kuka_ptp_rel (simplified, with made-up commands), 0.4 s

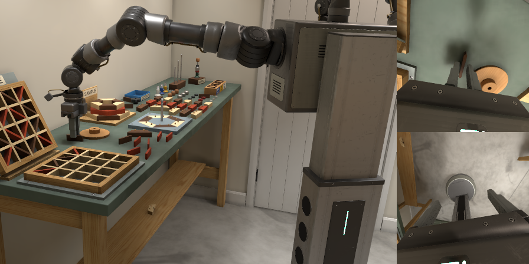R joints 134 21 -99 129 -67 36 -158, 367 -121 303, 0 0 -100, 0 -100 0, 110. L joints -53 108 -10 56 -34 41 -22, 291 832 30, -1 0 -100, 96 -30 -1, 18. Torso joints 773. Base. Camera -1171 665 505, 93 -18 -30, -18 -98 5

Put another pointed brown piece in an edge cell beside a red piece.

L: PTP_REL {A1 -2.12, A2 -0.11, A3 1.17, A4 -0.38, A5 1.16, A6 0.03, A7 0.72}
L: GRIP(18.4)
